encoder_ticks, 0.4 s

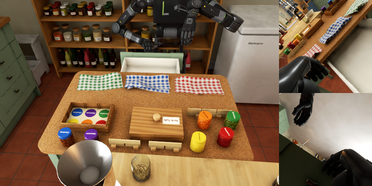R joints -6 44 -49 125 -103 -55 115, 374 -140 786, 92 16 -35, 34 6 94, 36, tips 14 22 124, 21 72 125, 4 72 125, -12 72 122, -27 74 109. L joints 85 33 -59 120 53 -97 57, 492 74 957, 8 -2 -100, -96 26 -9, 55, tips 15 -12 125, 21 -82 126, 4 -81 126, -13 -82 121, -27 -84 109. Torso joints 191. Base. Camera 1715 -55 1590, -75 -10 -66, -11 99 -3
1977,2554,1491,3473,872,1427,3351,36,14,22,124,21,72,125,4,72,125,-12,72,122,-27,74,109,3021,2424,1381,3414,2652,946,2702,55,15,-12,125,21,-82,126,4,-81,126,-13,-82,121,-27,-84,109,191,0,0,2048

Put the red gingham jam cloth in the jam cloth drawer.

1995,2558,1541,3590,987,1478,3219,36,15,21,124,21,72,125,4,72,125,-12,72,122,-27,75,109,3019,2434,1386,3395,2654,962,2678,50,15,-16,125,21,-79,126,4,-79,126,-13,-80,121,-27,-82,109,191,0,0,2048
